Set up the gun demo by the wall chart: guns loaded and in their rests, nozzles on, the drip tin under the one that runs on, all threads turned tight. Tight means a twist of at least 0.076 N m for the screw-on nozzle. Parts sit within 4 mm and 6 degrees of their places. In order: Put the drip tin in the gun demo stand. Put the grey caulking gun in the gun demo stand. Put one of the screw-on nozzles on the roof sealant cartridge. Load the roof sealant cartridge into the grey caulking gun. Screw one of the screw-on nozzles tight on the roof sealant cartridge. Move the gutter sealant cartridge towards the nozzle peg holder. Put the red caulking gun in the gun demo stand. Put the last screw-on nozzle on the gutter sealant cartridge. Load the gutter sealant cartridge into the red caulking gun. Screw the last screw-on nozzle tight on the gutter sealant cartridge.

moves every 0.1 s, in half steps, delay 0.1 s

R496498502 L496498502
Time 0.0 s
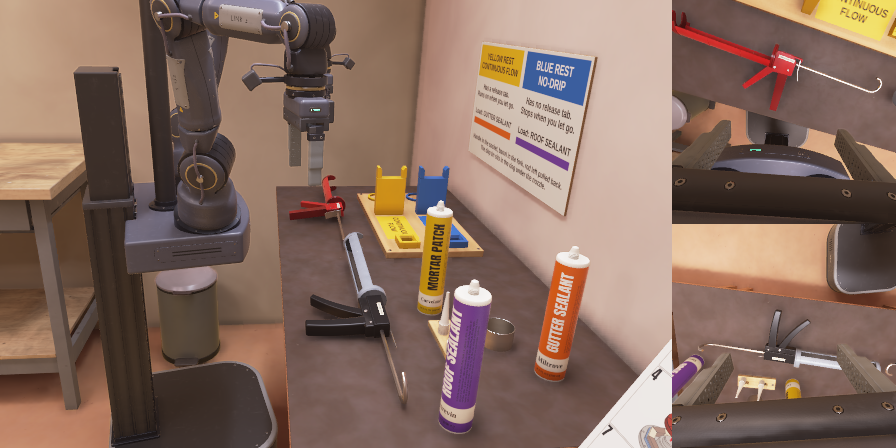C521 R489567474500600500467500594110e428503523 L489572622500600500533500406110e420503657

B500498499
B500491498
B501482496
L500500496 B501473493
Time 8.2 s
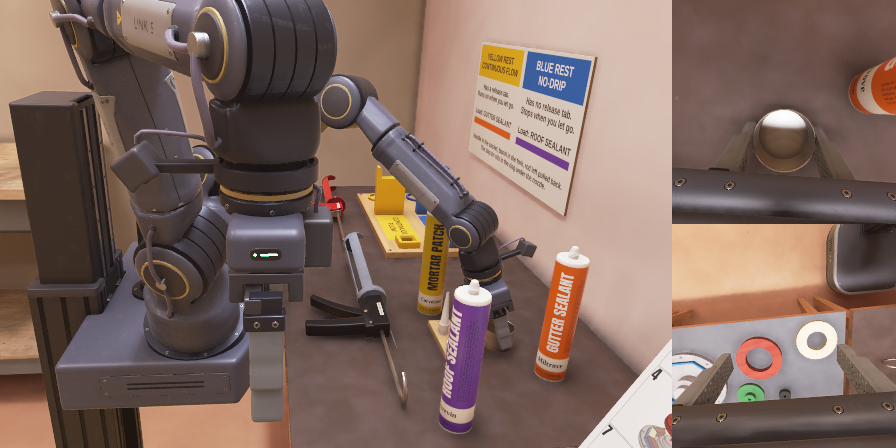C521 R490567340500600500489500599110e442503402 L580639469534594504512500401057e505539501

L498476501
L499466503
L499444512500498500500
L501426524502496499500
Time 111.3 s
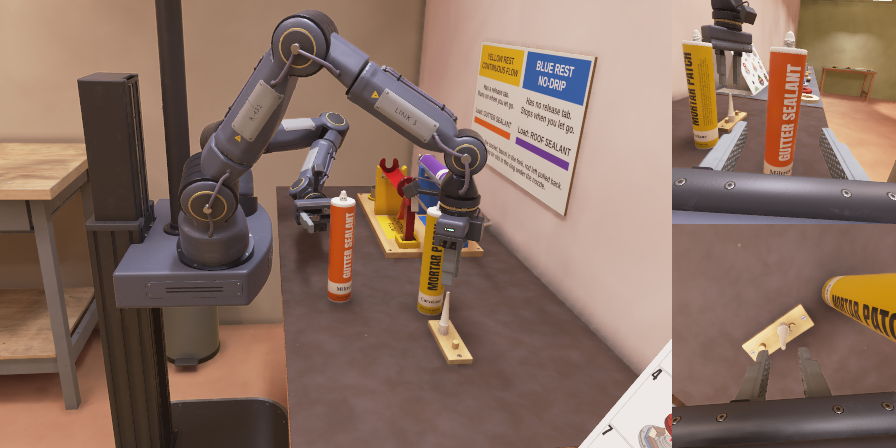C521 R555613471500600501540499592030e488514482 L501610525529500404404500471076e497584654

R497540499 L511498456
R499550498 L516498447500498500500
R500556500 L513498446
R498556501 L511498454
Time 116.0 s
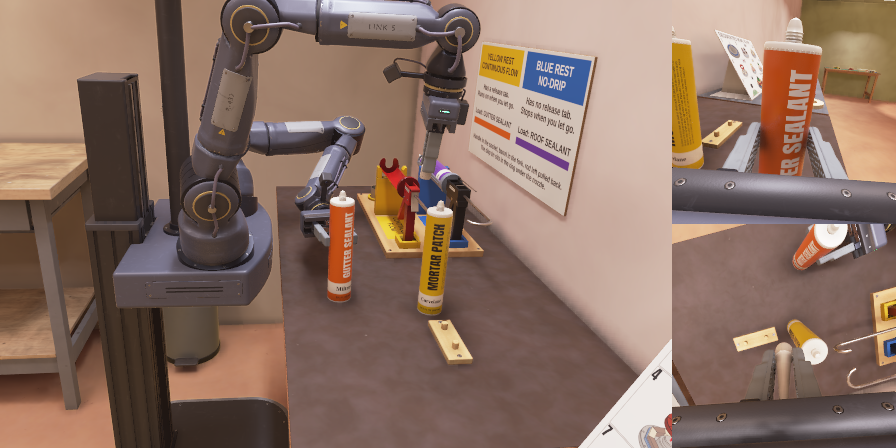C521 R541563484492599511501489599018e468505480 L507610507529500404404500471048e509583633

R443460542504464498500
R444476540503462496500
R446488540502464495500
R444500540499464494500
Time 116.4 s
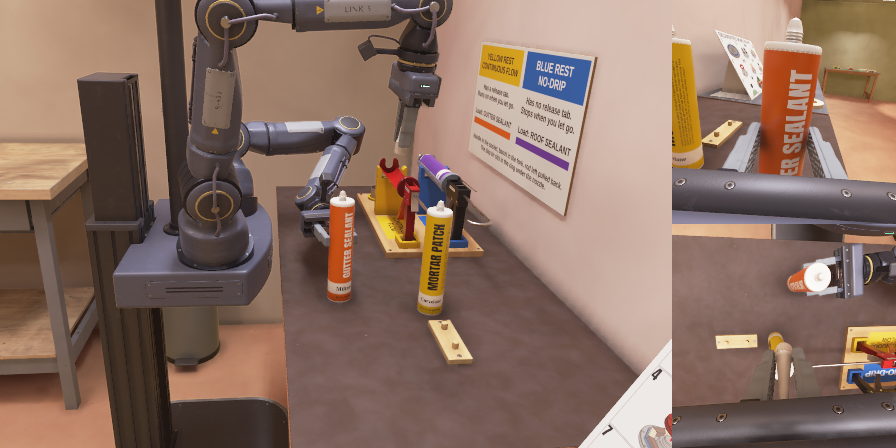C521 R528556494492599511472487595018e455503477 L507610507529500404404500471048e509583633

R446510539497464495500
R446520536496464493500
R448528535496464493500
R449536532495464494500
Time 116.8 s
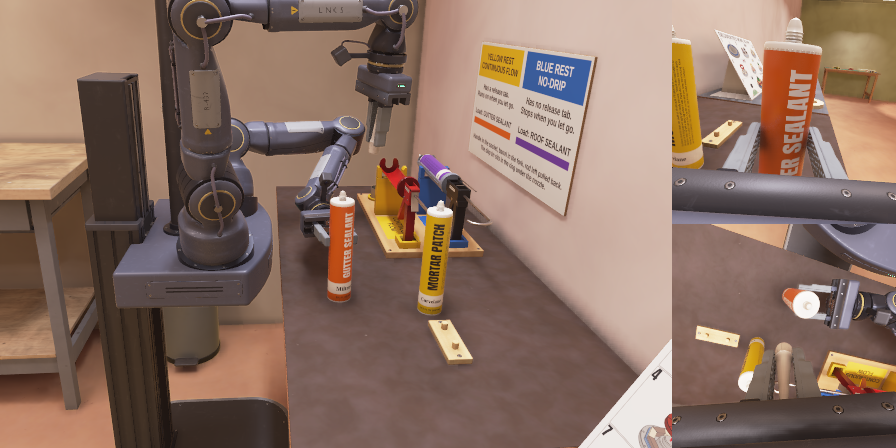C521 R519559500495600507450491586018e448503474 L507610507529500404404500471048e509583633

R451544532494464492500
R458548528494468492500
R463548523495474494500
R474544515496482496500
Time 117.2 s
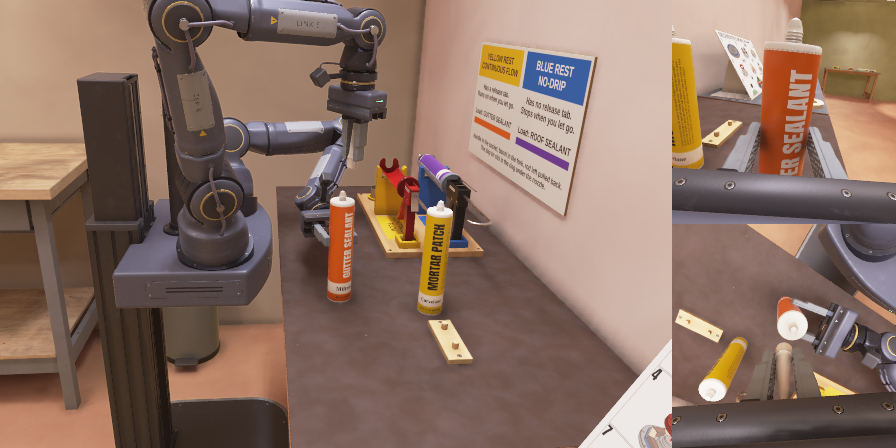C521 R509569506499600502430498572018e440504471 L507610507529500404404500471048e509583633

R483540511496488497500
R489530505
R493520504500498500500
R496510502
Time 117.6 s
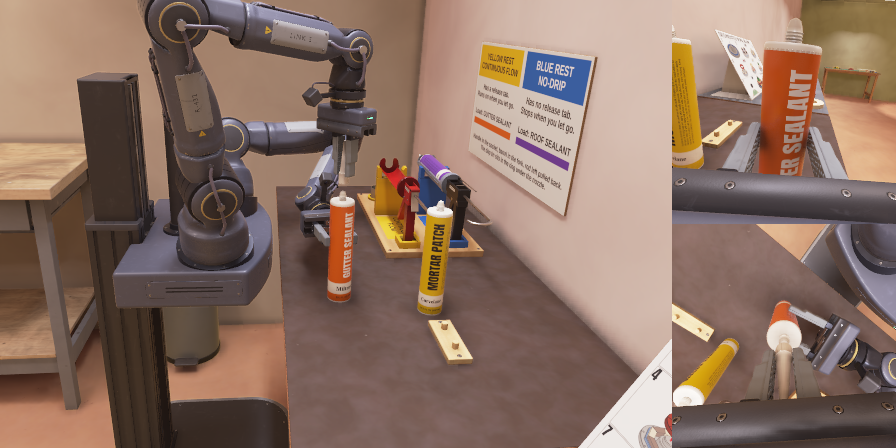C521 R506577508500600500425500566018e439504470 L507610507529500404404500471048e509583633

hold
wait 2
R498500501
R498506501
R497510499
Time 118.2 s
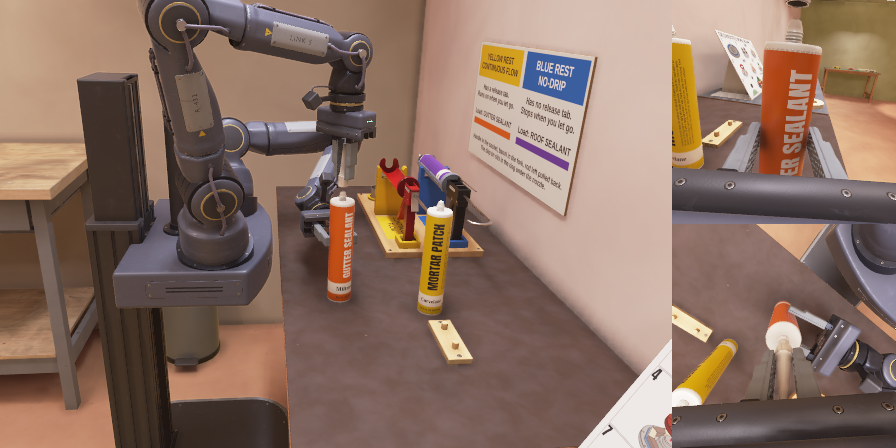C521 R506578508500600500425500566018e439504470 L507610507529500404404500471048e509583633

R497510499
R498510501
R498510501
R498510501
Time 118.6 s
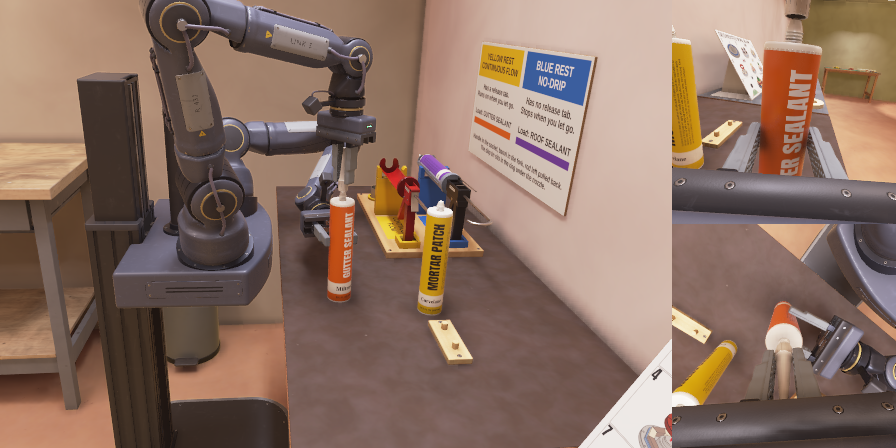C521 R506580508500600500425500566018e440504470 L507610507529500404404500471048e509583633

R498510501
R498510501
R498510501
R496508502
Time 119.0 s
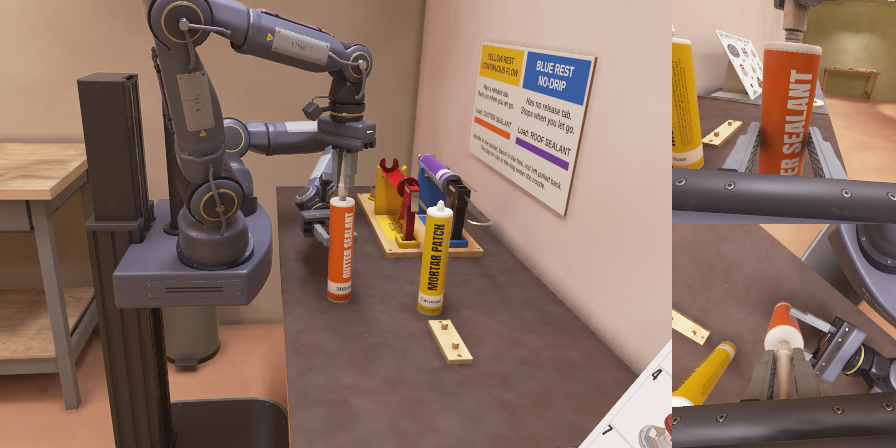C521 R506582508500600500425500566018e440504471 L507610507529500404404500471048e509583633

R498498501 L498498501500500500500
hold
hold
hold
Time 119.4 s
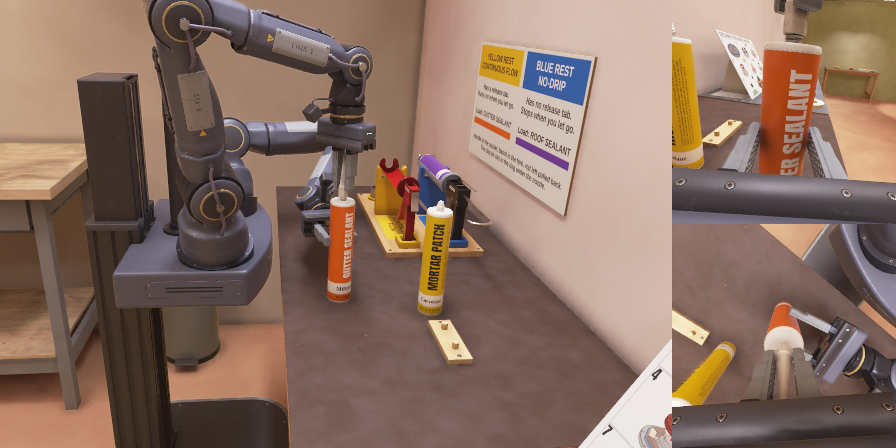C521 R507583508500600500425500566018e440504471 L507610507529500404404500471048e509583633

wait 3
R496500500500528500500
R496500500500566500500
R496502502500590500500
R496502502500598500500
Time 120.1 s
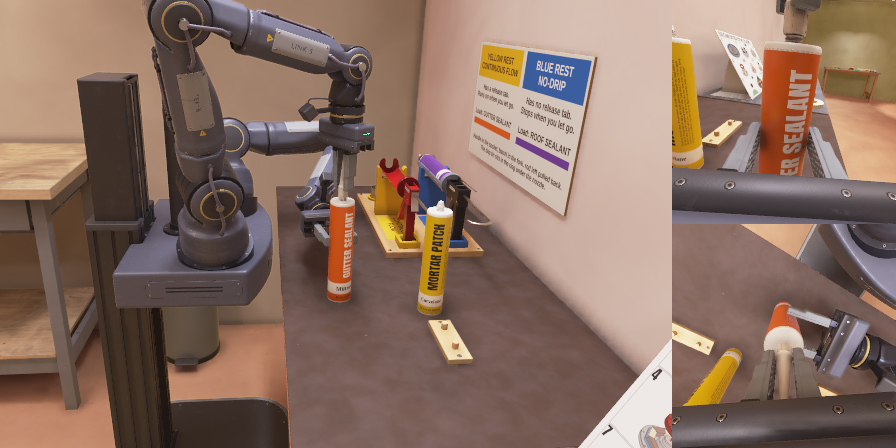C521 R506583508500600500441500580018e440504471 L507610507529500404404500471048e509583633

R496502502500598500500
R496502502500596500500
R498500501501596502500
R498500501501598502500
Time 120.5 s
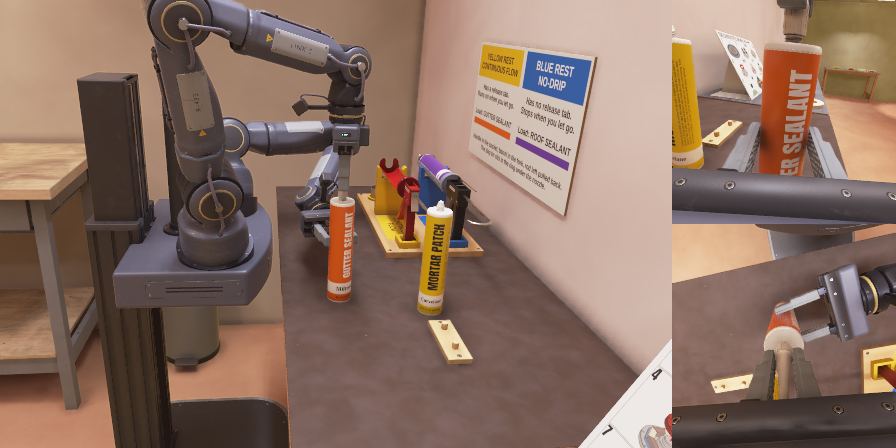C521 R506583508501600500507500600018e440504471 L507610507529500404404500471048e508583634

R496500502500596500500
R496500502500596500500
R496502502502598499500
R496502502502596499500
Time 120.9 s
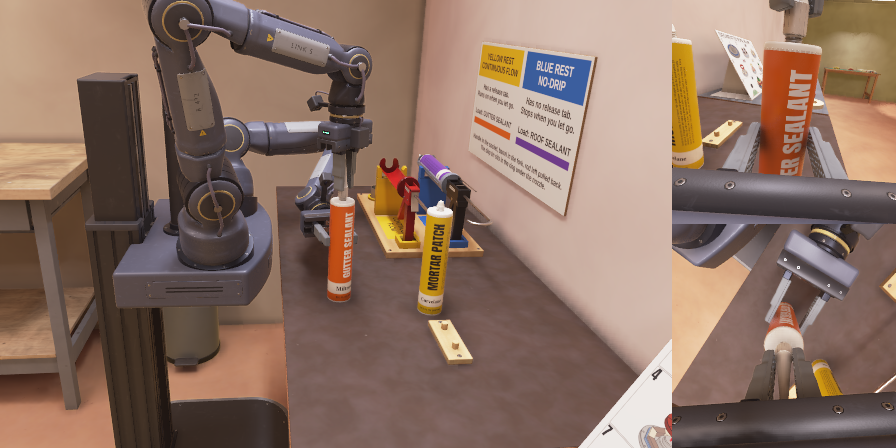C521 R506583508500600500576500565018e440504471 L507610507529500404404500471048e508583634

R496500502500598500500
R496500502501596502500
R498500501500598500500
R498500501500598500500
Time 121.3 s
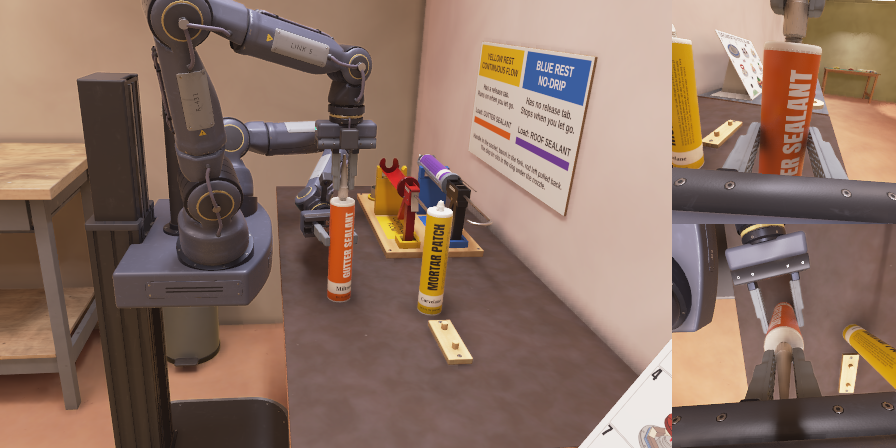C521 R506583508500600500600500509018e440504471 L507610507529500404404500471048e508583634

R496500502500592500500
R496500502502562499500
R496500502502526499500
R498500501
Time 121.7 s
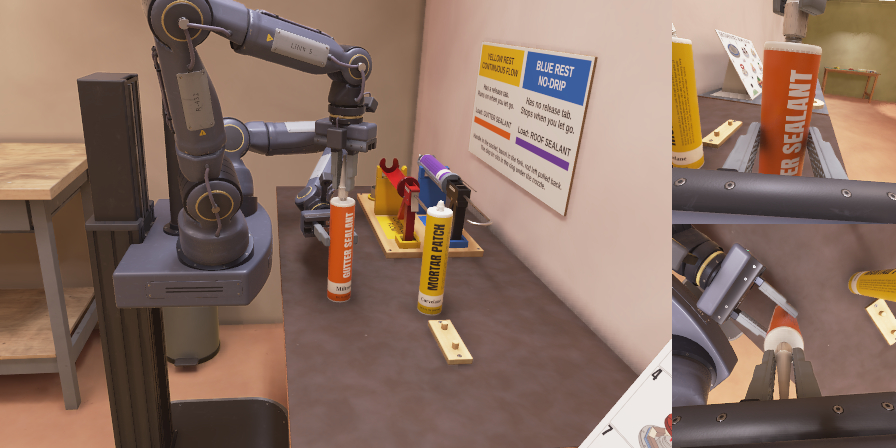C521 R506583508500600500587500450018e440504471 L507610507529500404404500471048e508583634

hold
R499500503500498500508
hold
hold
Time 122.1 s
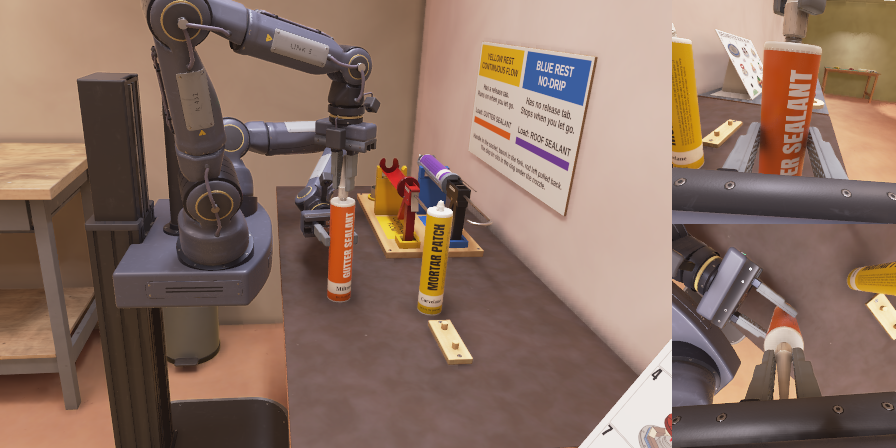C521 R506583508500600500585500448018e440504471 L507610507530500404404500470048e508583634

hold
R497498499500496500500
R497498499500458500500
R498500501500414500500
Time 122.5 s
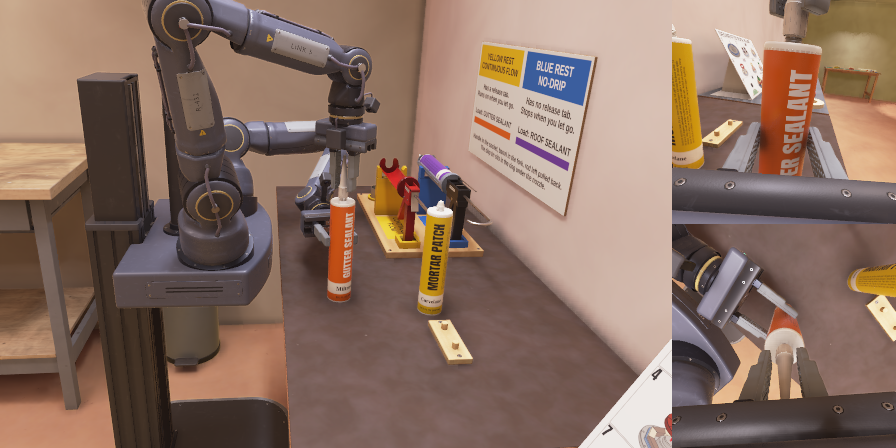C521 R506583508500600500586500449026e440504471 L507610507529500404404500471048e509583633

R498500501500392500500
R498500501500384500500
R496500502499386498500
R496502502499384498500
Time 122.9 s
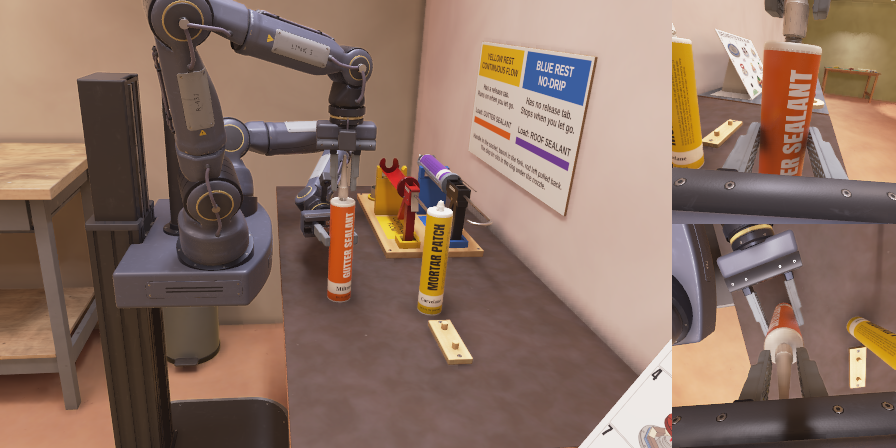C521 R506584508500600500599500516026e440504471 L507610507529500404404500471048e509583633

R498500501500388500500
R498500501500386500500
R498500501500384500500
R497500499500382500500
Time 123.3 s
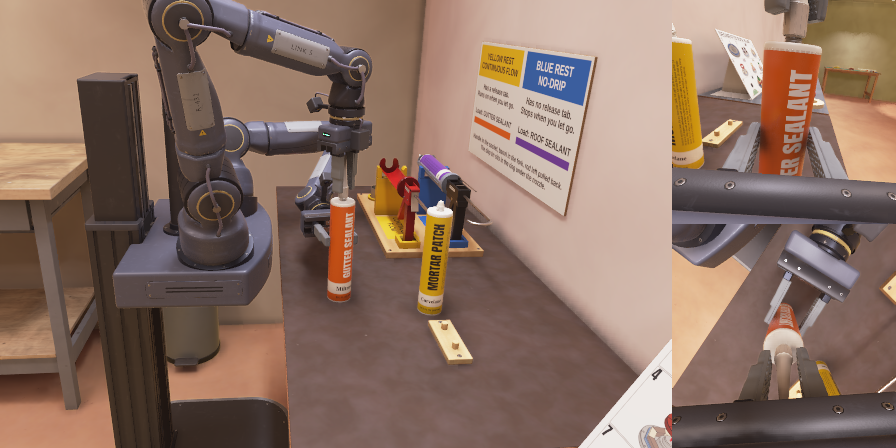C521 R506584508500600500555499584026e440504471 L507610507529500404404500471048e509583633

R498500501500386500500
R498500501499386498500
R496500502499384498500
R496500500499386498500
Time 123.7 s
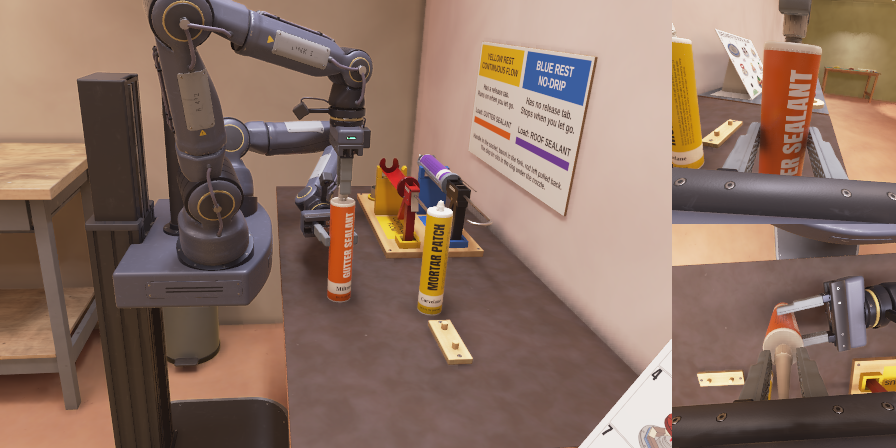C521 R506584508500600501474500596026e440504471 L507610507529500404404500471048e509583633

R498502501500384500500
R498502501500384500500
R498500501499384498500
R498500501499386498500
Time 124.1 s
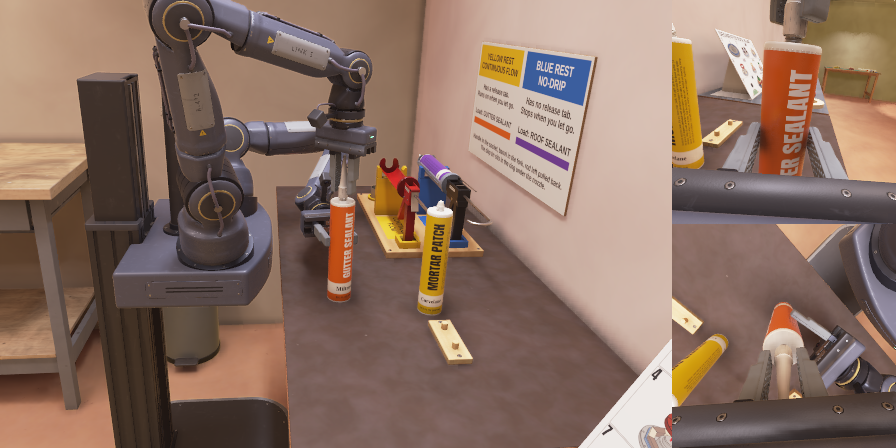C521 R506585508500600501411500545026e441504471 L507610507529500404404500471048e509583633

R498500501499386498500
R498500501500386500500
R497500499500384500500
R498500501499386498500
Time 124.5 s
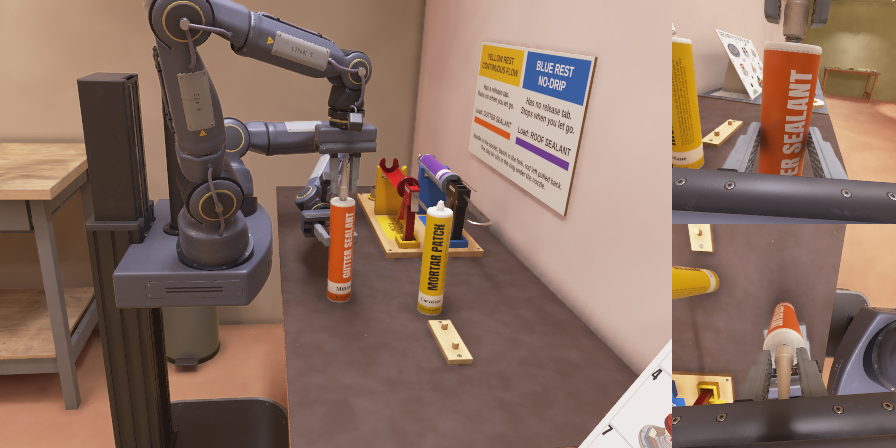C521 R506585508500600501411500455026e441504471 L507610507529500404404500471048e509583633

R496500502499384498500
R496500502499386498500
R498500501500384500500
R498500501500392500500
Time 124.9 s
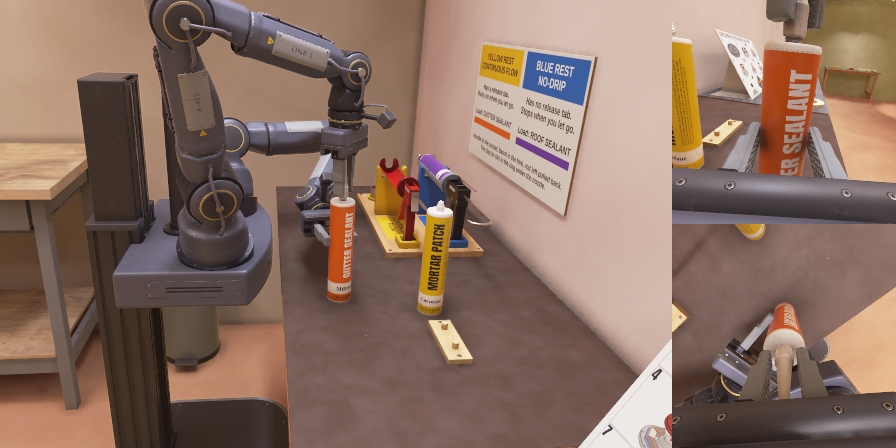C521 R506585508500600500464500407026e441504471 L507610507529500404404500471048e509583633

R498500501500428500500
R497500499499470498500
hold
R498498501500500500489
